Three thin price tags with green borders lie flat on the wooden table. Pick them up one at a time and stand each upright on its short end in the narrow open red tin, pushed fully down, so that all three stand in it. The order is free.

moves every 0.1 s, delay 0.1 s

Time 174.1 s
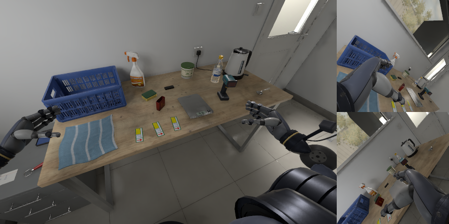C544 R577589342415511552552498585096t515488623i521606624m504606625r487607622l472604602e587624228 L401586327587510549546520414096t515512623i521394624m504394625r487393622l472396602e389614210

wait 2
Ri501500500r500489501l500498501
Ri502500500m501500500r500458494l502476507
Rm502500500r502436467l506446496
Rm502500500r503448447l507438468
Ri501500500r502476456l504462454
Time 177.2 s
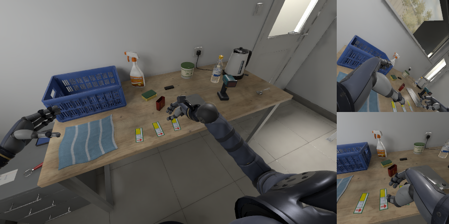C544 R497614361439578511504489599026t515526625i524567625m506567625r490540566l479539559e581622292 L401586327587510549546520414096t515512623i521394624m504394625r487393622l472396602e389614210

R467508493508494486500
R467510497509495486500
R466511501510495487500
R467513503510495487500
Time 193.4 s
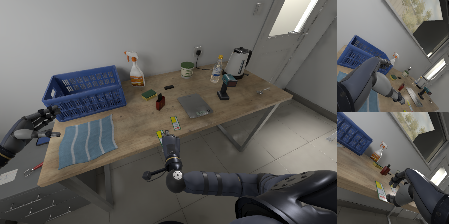C544 R498639341493570571491429570026t515526625i524567625m507567625r490540566l479539559e585624286 L401586327587510549546520414096t515512623i521394624m504394625r487393622l472396602e389614210

R502518489516508502500
R498518497513506501500e483509494
R496516503510505501500
R495512507506503501500
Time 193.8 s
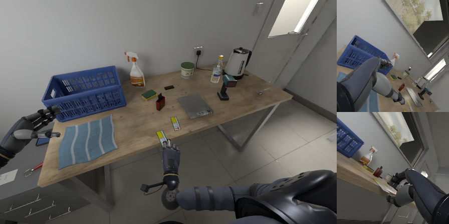C544 R499645337500553585500415553026t515526625i524567625m507567625r490540566l479539559e580629279 L401586327587510549546520414096t515512623i521394624m504394625r487393622l472396602e389614210

R494507508
R496503506
hold
hold
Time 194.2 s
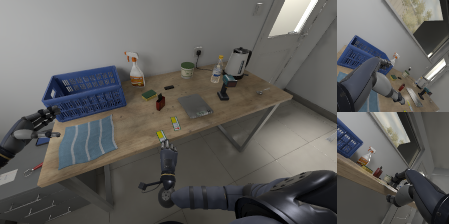C544 R497648340501550587501413550026t515526625i524567625m507567625r490540566l479539559e575630279 L401586327587510549546520414096t515512623i521394624m504394625r487393622l472396602e389614210

hold
R500500501t500506500i500495500m499496501
R500500503500499500500
R499500506t500506500i500495500m500495500
R498500507500498500500t500506500i500495500m500494500
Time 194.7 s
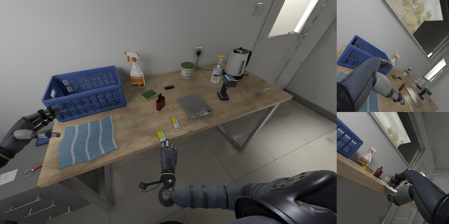C544 R497648341501550587501413550017t515531625i524563625m506564626r490540566l479539559e575630280 L401586327587510549546520414096t515512623i521394624m504394625r487393622l472396602e389614210

R498500506t500506500i500495500m500494500
R499500504t500506500i500494500m500494500
Rt500506500i500494500m500494500
Rt500506500i500494500m500494500
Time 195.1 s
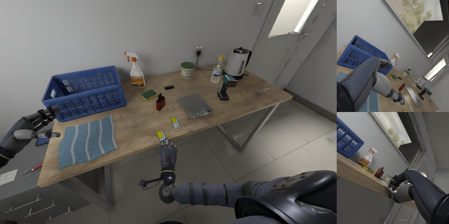C544 R496648343499550587500413550004t515538625i524557626m506557626r490540566l479539559e575630281 L401586327587510549546520414096t515512623i521394624m504394625r487393622l472396602e389614210

Rt500503499i499498499m500498499
R500500500t501508497i499497498m500496497r500500498l500500499
R500496501t501512495i498495497m499494496r500500497l501500497
R500491502t501512495i499493497
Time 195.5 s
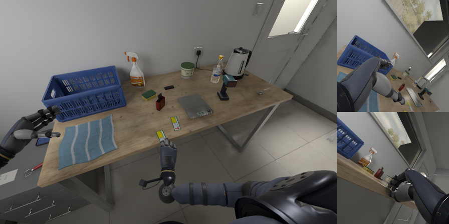C544 R496648343499549587500413549001t515540625i524556626m507556626r490540565l478539559e575630281 L401586327587510549546520414096t515512623i521394624m504394625r487393622l472396602e389614210

R500483504499499499500i498492498m499493497r500500497l501501497
R500475507498498498500t501509497m500494497r500500497l501501497
R499470514497497497500e508491516
R499467521496495494500r500500497l500500498e509487522
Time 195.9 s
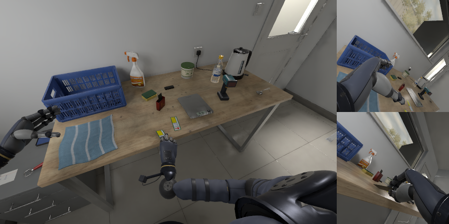C544 R495637347498552585496415552000t515542623i523554626m506554625r490540561l479540555e578627285 L401586327587510549546520414096t515512623i521394624m504394625r487393622l472396602e389614210

R498465528494493491500e511483526
R497464533492491490500r500501497l500500498e511479530
R497464534492490490500e511475532
R497465534492489490500e509472533
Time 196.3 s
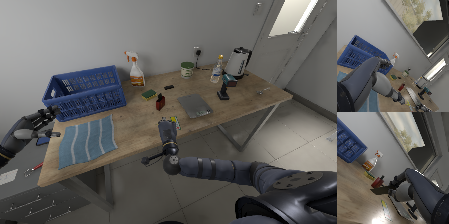C544 R494624359497560580480421558000t515542623i523554626m506554625r490541559l479540553e581621294 L401586327587510549546520414096t515512623i521394624m504394625r487393622l472396602e389614210

R496468534492489489500r500501498l500501499e507471533
R496472533492490489500e505470531
R497476533491490489500
R497480532491490489500
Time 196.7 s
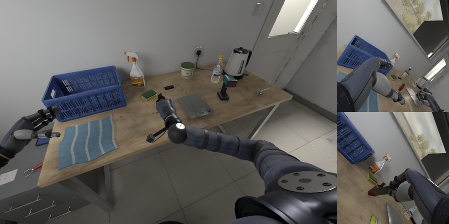C544 R492610375496571570455436562000t515542623i523554626m506554625r490542557l478541551e584605312 L401586327587510549546520414096t515512623i521394624m504394625r487393622l472396602e389614210

R497483532491490489500t501507498r500501499l500501499
R497483532491489489500
R497483532491489490500
R497484532491490490500
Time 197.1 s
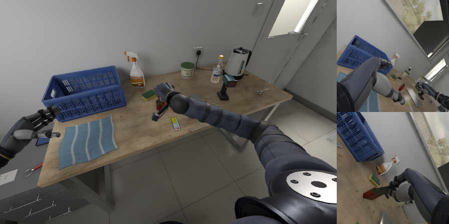C544 R491603387498579561438452561000t515542624i523554626m506554625r490543556l478542551e584595320 L401586327587510549546520414096t515512623i521394624m504394625r487393622l472396602e389614210

R497484532491490489500
R496483532492490489500
R496486532492490489500
R496489532492490490500
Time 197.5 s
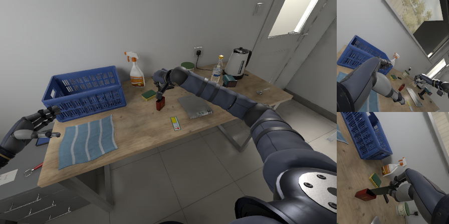C544 R490596401504586550422471556000t515542624i523554626m506554625r490543556l478542550e578582329 L401586327587510549546520414096t515512623i521394624m504394625r487393622l472396602e389614210

R496493530493491491500
R496497527494493493500
R497501520496495495500
R499502513498496496500
